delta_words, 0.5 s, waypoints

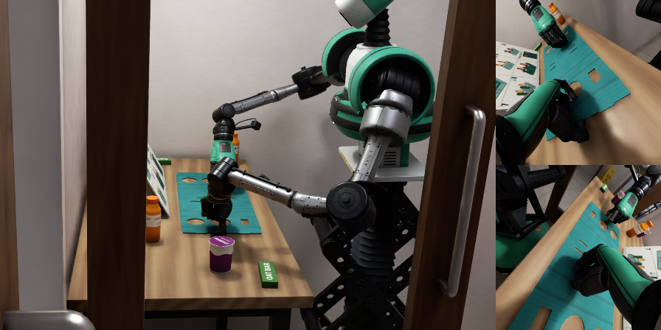R -22 681 2009, -3 100 8, 12 9 -99, 15, tips 15 32 124, 21 62 125, 4 62 125, -12 62 122, -28 64 109. L -25 700 1693, 1 100 1, 13 1 -99, 28, tips 16 -17 108, 17 -77 108, 6 -45 66, -10 -42 59, -22 -41 53. Base. Camera 699, 2 29 96, 100 -6 0

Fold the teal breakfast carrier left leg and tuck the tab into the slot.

R right 1 down 10 tipaway 1 open 9t500500500i501517504m500499500r500500500l500500500 L up 13 away 3 tipnear 4 tipright 1 close 15t502482494i503518493m500500498r500499497l500499499 B500500500
